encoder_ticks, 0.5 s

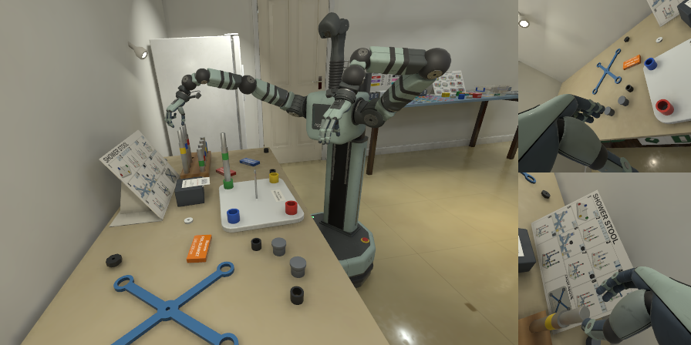R joints 124 29 26 28 45 -48 -62, 652 -464 286, -1 0 -100, 99 -11 -1, 36, tips 13 15 104, 20 63 105, 5 63 105, -9 34 55. L joints 154 47 57 115 71 -11 -25, 473 235 294, 0 0 -100, -100 0 0, 81, tips 13 10 103, 18 -89 104, 3 -89 105, -11 -90 102. Torso joints 594. Base. Camera 1181 650 521, -62 -67 -40, -72 70 -5
3462,2372,2343,2367,2563,1502,1339,36,13,15,104,20,63,105,5,63,105,-9,34,55,3804,2586,2694,3362,2856,1922,1761,81,13,10,103,18,-89,104,3,-89,105,-11,-90,102,594,0,0,2048

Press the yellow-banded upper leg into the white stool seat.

3475,2404,2386,2426,2580,1564,1322,36,13,15,104,20,64,106,5,64,106,-9,33,55,3804,2585,2695,3362,2856,1922,1762,81,13,10,103,18,-89,104,3,-89,105,-11,-90,102,594,0,0,2048
